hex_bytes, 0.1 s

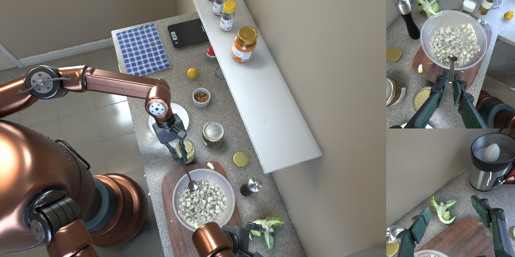R 215 872 -64, 64 77 -10, -15 0 -99, 92. L -40 921 240, 24 86 -45, -88 0 -47, 12. Camera 1156, 1 93 36, 100 -1 0

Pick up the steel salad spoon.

80080080080080080055C80D7FA70E8287DB7B0FF5
